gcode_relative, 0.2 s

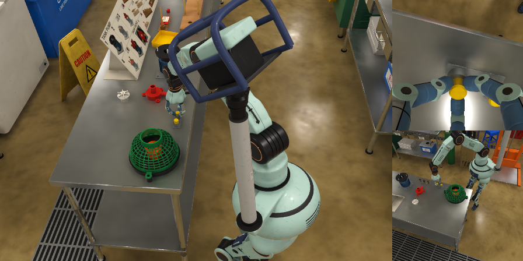R 528 -151 860, 0 0 -100, -26 97 0, 15, tips 0 -15 146, 14 8 146, -14 8 146. Base. Camera -429 855 2169, 45 -53 -72, -80 -60 -5

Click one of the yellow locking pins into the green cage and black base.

G91 G1 X0.0 Y0.0 Z5.0 A0.0 B0.0 C0.0 S0.8
M100 (thumb) 0.0 1.5 -0.2
M100 (index) -1.4 -0.1 -0.2
M100 (middle) 0.2 -1.1 -1.2
